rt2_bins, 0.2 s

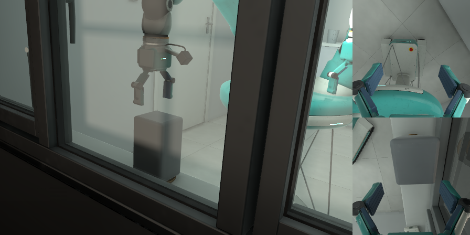R 402 -587 198, 0 -1 -100, 70 -72 0, 96. L 433 -72 234, 0 0 -100, 0 -100 0, 96. Camera 1176 -646 393, -95 14 -29, 14 99 5

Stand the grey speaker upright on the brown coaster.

0 113 133 144 128 128 128 0 128 128 128 128 128 128 0
